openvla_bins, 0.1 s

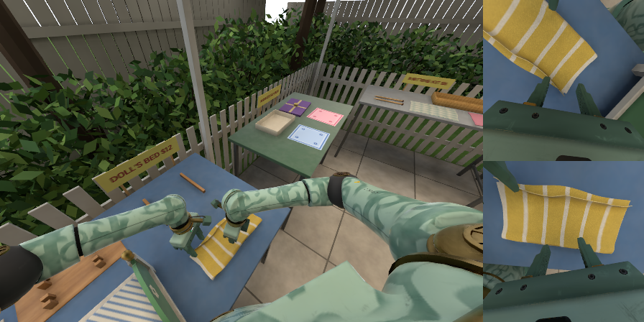R -26 272 614, -7 70 71, 32 -66 68, 54. L -161 309 590, 22 81 55, -23 59 -77, 52. Base. Head -22 43. Camera 1499, 0 -73 -68

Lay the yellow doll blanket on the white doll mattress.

124 137 119 129 139 141 124 129 129 127 129 149 135 127 128 128 128 128 128
